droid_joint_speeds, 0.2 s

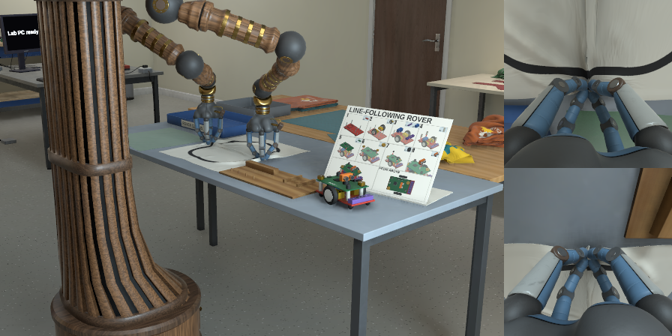R joints 45 74 -122 104 64 -65 -65, 568 -186 799, 0 0 -100, -71 71 0, 6, tips 0 -13 179, 11 0 178, -1 13 177, -13 2 178. L joints -65 61 113 105 -55 -78 -5, 566 190 800, 0 0 -100, -71 -71 0, 4, tips 0 13 179, 13 -1 178, 0 -11 178, -10 -2 178. Torso joints 444. Base. Camera -1117 -2145 1467, 62 74 -27, 77 -64 -1

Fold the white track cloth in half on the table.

[0.01, 0.02, 0.02, 0.04, 0.02, -0.02, 0.01, 1.00, 0.000, 0.000, 0.000, 0.000, 0.000, 0.000, 0.000, 0.000, 0.000, 0.000, 0.000, 0.000, -0.01, 0.02, -0.02, 0.03, -0.02, -0.02, 0.00, 1.00, 0.000, 0.000, 0.000, 0.000, 0.000, 0.000, 0.000, 0.000, 0.000, 0.000, 0.000, 0.000, 0.001, 0.000, 0.000, 0.00]
